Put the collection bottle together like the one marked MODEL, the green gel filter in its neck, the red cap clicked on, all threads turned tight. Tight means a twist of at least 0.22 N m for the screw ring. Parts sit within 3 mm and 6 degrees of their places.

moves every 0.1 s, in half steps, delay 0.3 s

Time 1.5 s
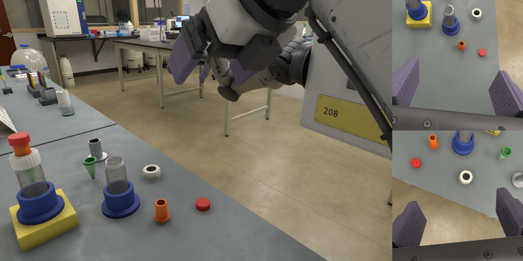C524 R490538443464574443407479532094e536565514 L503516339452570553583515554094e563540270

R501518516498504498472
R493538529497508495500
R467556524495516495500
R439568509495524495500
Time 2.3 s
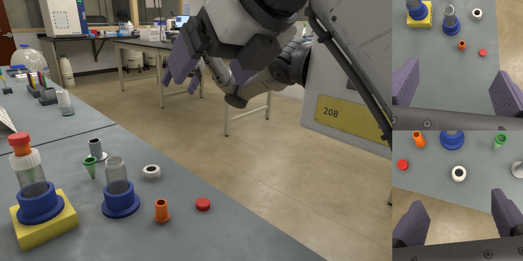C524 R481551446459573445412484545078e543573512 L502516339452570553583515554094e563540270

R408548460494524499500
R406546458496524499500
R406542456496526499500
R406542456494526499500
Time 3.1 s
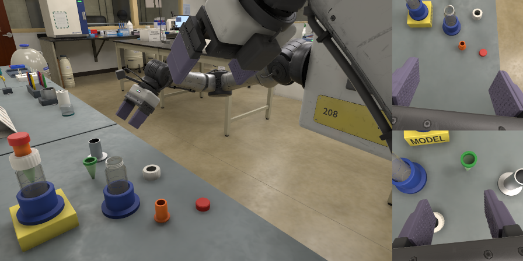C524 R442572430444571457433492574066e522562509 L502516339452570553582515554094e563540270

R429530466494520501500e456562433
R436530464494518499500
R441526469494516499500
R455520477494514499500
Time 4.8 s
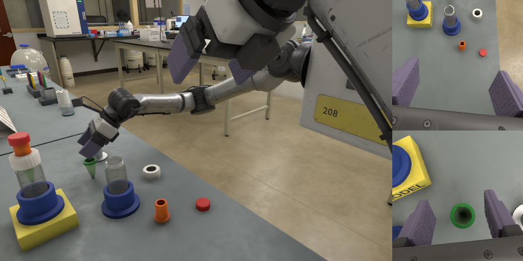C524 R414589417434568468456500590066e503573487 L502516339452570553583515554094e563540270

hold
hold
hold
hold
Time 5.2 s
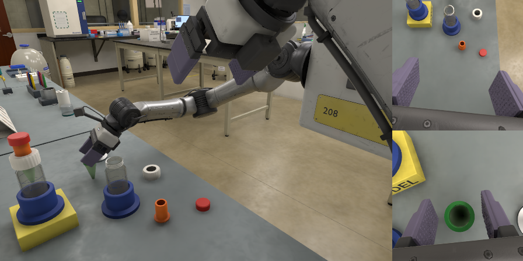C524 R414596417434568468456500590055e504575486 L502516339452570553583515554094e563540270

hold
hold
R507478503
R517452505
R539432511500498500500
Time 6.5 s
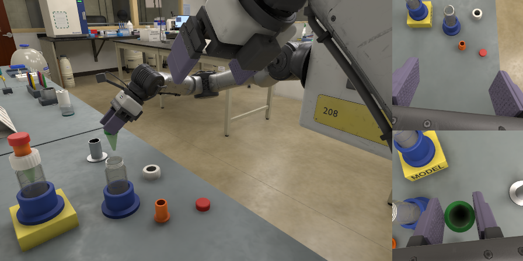C524 R436569417436568465452500588040e507561499 L502516339452570553583515554094e563540270

R534468439500496500500
R519488453
R508502467
R503506482500498500500
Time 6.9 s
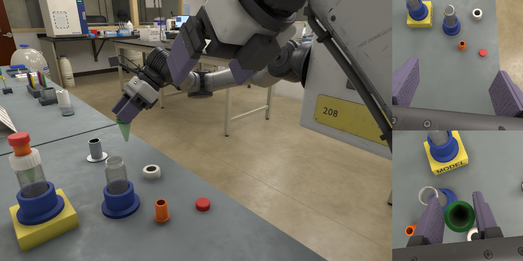C524 R448558406436568464450499587040e502559495 L502516339452570553583515554094e563540270

hold
hold
hold
R492500478
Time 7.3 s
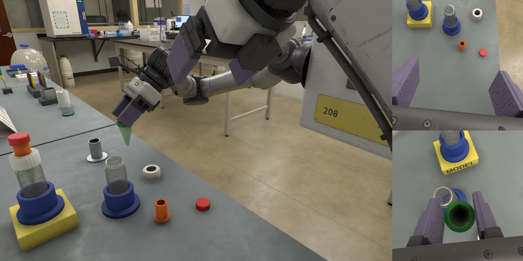C524 R450557400437568463449499586040e497563488 L502516339452570553583515554094e563540270

R484502454
R478504441
R480508441
R484520456
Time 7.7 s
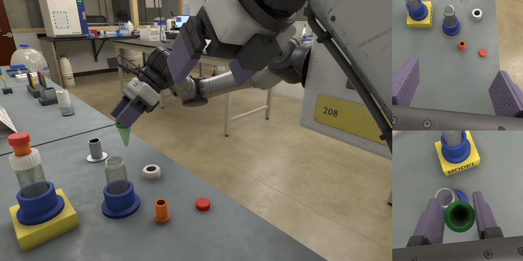C524 R449558397437568463449500586040e496564486 L502516339452570553583515554094e563540270

R489532470
R495542485
R499548494
R500548498
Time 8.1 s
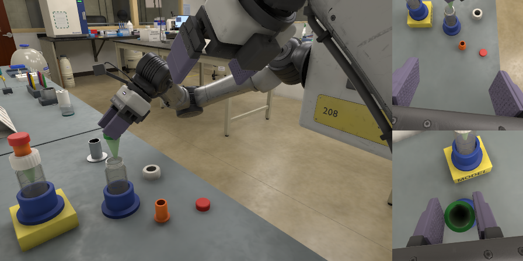C524 R445560386437568463449500586040e491569473 L502516339452570553583515554094e563540270

R500544500
R500534500
R500522500
hold
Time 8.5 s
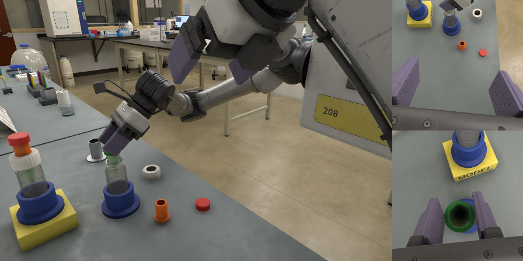C524 R445570385437568463449500586040e493574473 L502516339452570553583515554094e563540270

R500502500
R500500500
hold
R500500500500500500520
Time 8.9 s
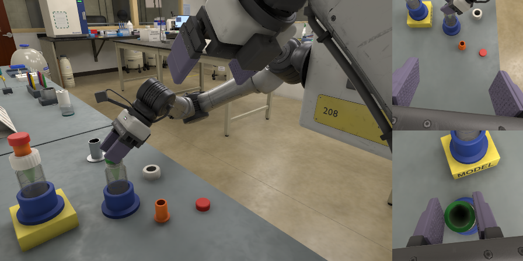C524 R445574385437568463449500586040e495576474 L502516339452570553583515554094e563540270

hold
hold
hold
hold
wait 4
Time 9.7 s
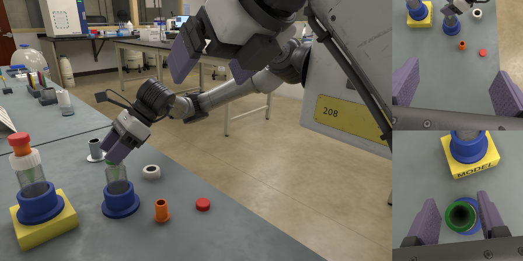C524 R445574385437568463449500586055e495576474 L502516339452570553583515554094e563540270

hold
R517488507500498500500
R537476511500496498500
R559480499500488498500
R575496481500480498500
R578522464503474496500
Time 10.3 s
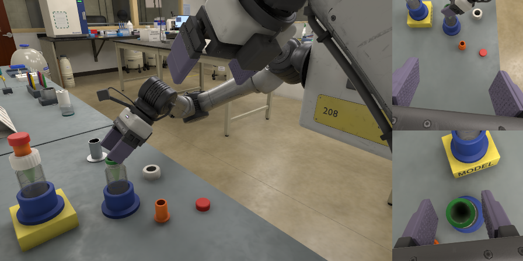C524 R447573385437568462448500585060e495575474 L502516339452570553583515554094e563540270

R572544454503472496500
R562560453503472496500
R554566459503472496500
R544562470503476496500
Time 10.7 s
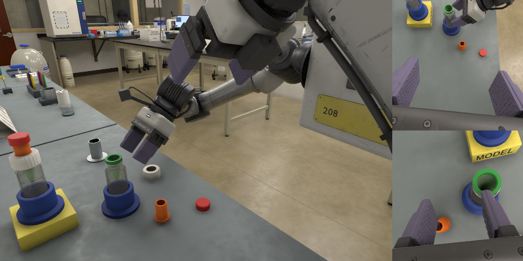C524 R462574381445570454436500577060e496575476 L502516339452570553583515554094e563540270

R534556480500482498500
R521544488500488500500
R511530496500492500500
R504516499
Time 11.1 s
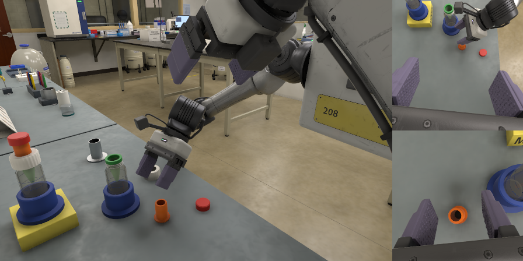C524 R473587373455572446423500564060e500582474 L502516339452570553583515554094e563540270

hold
hold
hold
R498524500
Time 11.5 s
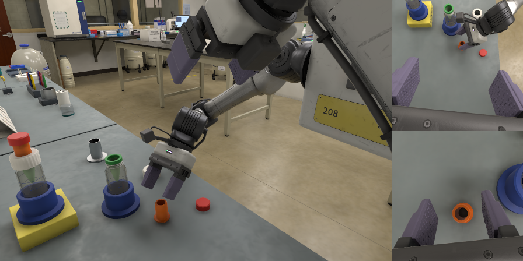C524 R475593372458572444420500560060e503584475 L502516339452570553583515554094e563540270

R496548497
R499560496
R500556498500500500465
R500540500
R500520500
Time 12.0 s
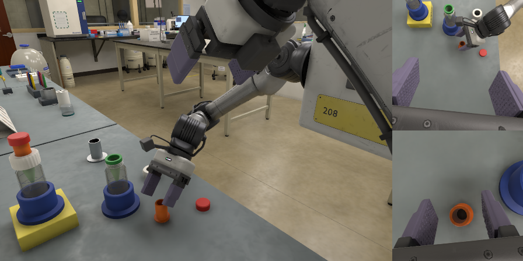C524 R474599372458572444420500560060e505586476 L502516339452570553583515554094e563540270

R500506500
hold
hold
hold
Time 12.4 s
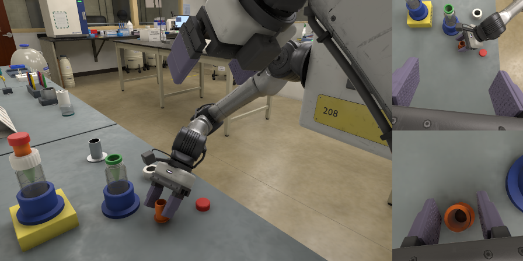C524 R474606371458572444420500560045e508589476 L502516339452570553583515554094e563540270

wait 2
R498474500
R498446500e474480495
R496418501500502500500e463470491
R493402503
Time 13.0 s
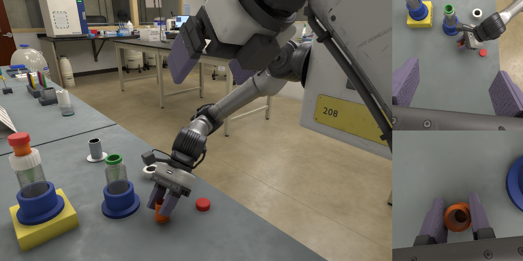C524 R474606371458572444420500560029e508589476 L502516339452570553583515554094e563540270

R489392506500504500500
R482392507500506500500
R467398512500508500500
R450410515500510500500
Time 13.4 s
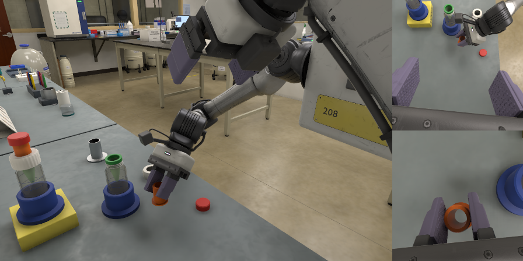C524 R474591372458572445421500561029e502583475 L502516339452570553582515554094e563540270

R440440515500512500500
R436468515500514500500
R447492512500512500500
R461502511500508500500
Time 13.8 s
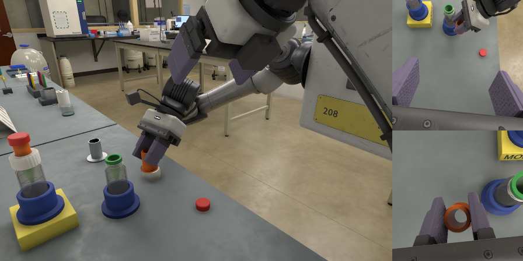C524 R467569374455572447424500565029e493575470 L502516339452570553582515554094e563540270

R480504507
hold
hold
hold
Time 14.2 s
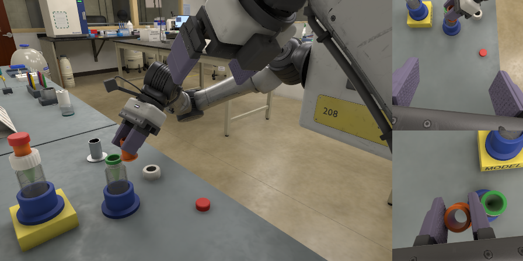C524 R456566377451572451430500571029e491572470 L502516339452570553583515554094e563540270

hold
R484500511
R468502520
R458502527
R460502527
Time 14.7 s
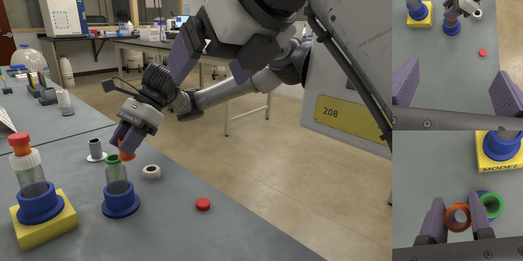C524 R455566377451572451430500571029e491572470 L502516339452570553583515554094e563540270

R470504521
R481508513
R489508506
R495508503
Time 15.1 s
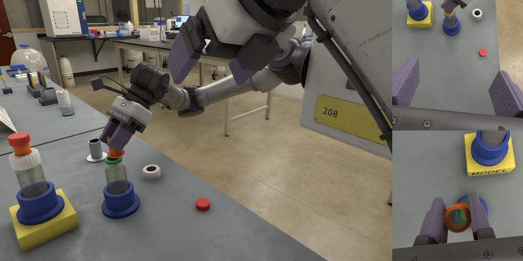C524 R447566382451572451430500571029e492570474 L502516339452570553583515554094e563540270

R500508502
R500508500
R500510500
R500512500
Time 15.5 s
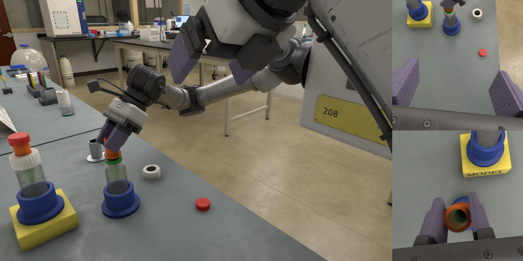C524 R445568384451572451430500571029e493570476 L502516339452570553583515554094e563540270

hold
hold
hold
R500502500500500500540
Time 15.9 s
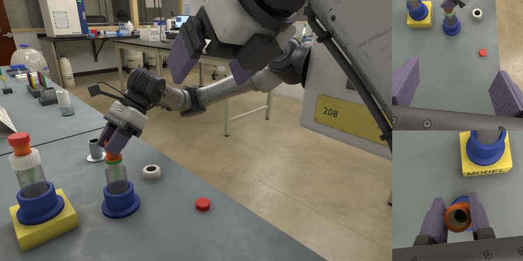C524 R445570384451572451430500571029e493570476 L502516339452570553583515554094e563540270

R500502500500500500540
R500502500500500500540
R500500498500500500540
R500498500500500500535
R500498500
R500500500
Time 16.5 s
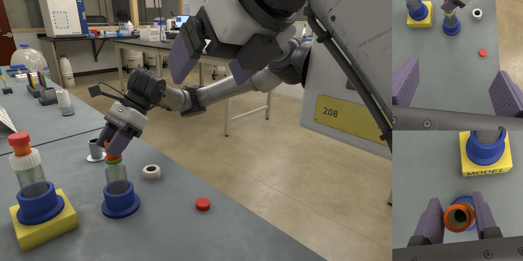C524 R445570384450572451430500571043e494570477 L502516339452570553583515554094e563540270

hold
hold
hold
hold
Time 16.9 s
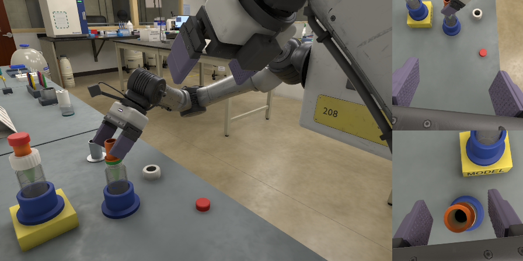C524 R445570384450572451430500571078e493570477 L502516339452570553583515554094e563540270

hold
R507492507503494496500 L508508520504500501500
R514484515507488493500 L516518544508498501500
R518484522510484492500 L523534571512496502500
R520490522512480490500 L527546586513496505500
R520496522512478490500 L525558592513498505500
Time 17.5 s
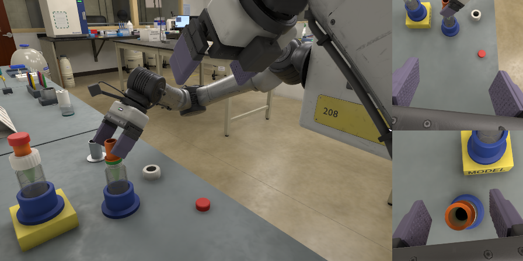C524 R446569384453573451428500569078e493570477 L504517341452569554582514555094e562541270

R520500524512476490500 L522562592513498505500
R520504526514476490500 L514566590515498507500
R519506528516476491500 L507570585515496507500
R519510528518474489500 L497576579515496507500
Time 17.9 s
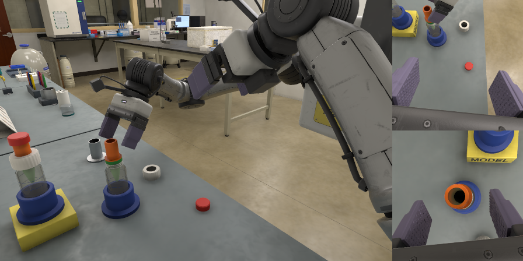C524 R450567389465580451418500558078e493564481 L508527359449563559580512558094e560550276

R520512532518472489500 L486580573517496507500
R520514532520472492500 L476586565517496509500
R520516534521470494500 L465588555517496509500
R518520534521470494500 L453590542517496509500
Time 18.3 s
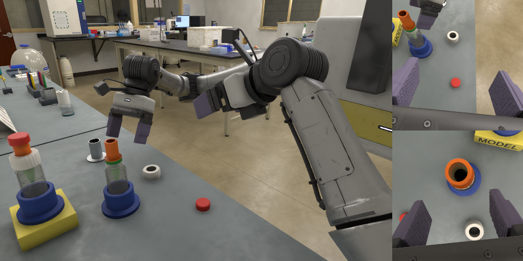C524 R454569395480588456409500542078e493560485 L509542377444553563578509562094e559565286

R516522534521472494500 L443590530517496509500
R516524534521472496500 L434586516517496509500
R516526532519472497500 L428582505515498509500
R513530529519474497500 L420578491515498509500
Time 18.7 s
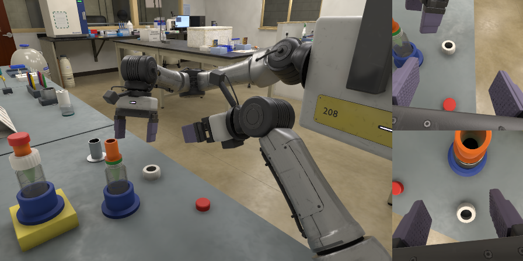C524 R458573403493594468402500521078e494556487 L501561388439541568576506565094e564583296

R511530529518476499500 L416574482515496509500
R509534526518476499500 L413568476513496508500
R509536526516478501500 L412562471511498508500
R506536521514482501500 L422548469511498506500
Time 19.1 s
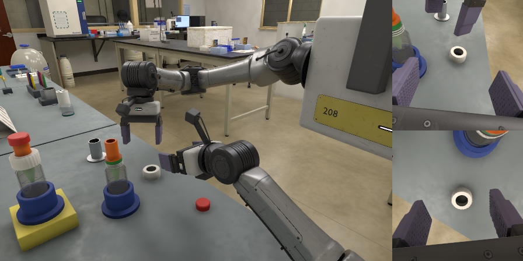C524 R461579409500598481400500501078e495554490 L485578389436529571575504566094e569591301

R503534515512486502500 L435536469509498504500
R504534511510488502500 L442530471507498503500e469466500
R504538511508488501500 L442528473506496503500e483494527
R503552515508488501500 L443526477506498503500e494522554
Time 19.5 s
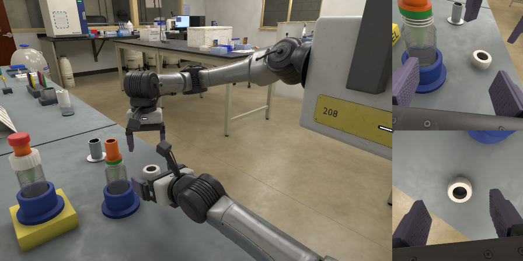C524 R463586414501600492401500486078e496554491 L469590384434520572574502567094e565587301

R504554513508490501500 L454520485506500503500e496524556
R503544507506494501500 L473512493506500503500e497514538
R500528500 L487504495
R498514498
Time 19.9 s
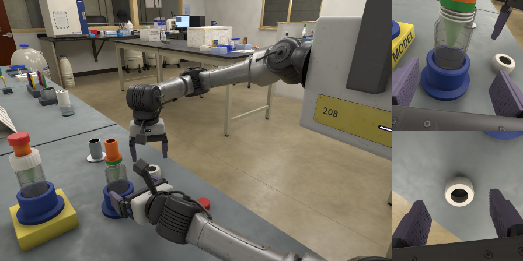C524 R463596417500600498403500478078e497555492 L457596379432515572573500568094e561585306

hold
hold
hold
R497518514 L482504519
